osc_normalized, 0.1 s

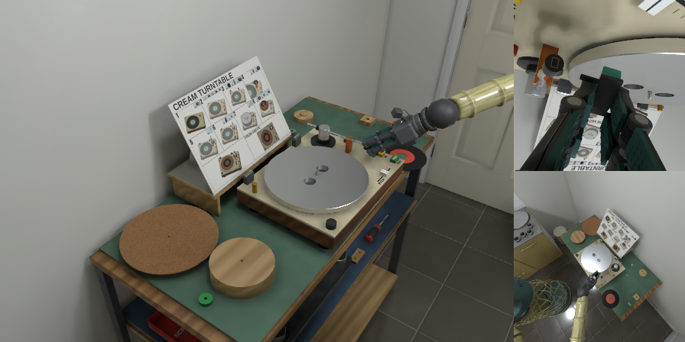R 744 -289 187, 74 32 -60, -31 94 12, 17. Base. Camera 251 925 1042, 49 -63 -60, -79 -61 -1

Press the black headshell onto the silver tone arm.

[-0.010, -0.041, -0.003, -0.074, 0.172, -0.080, 1.00, 0.000, 0.000, 0.000]
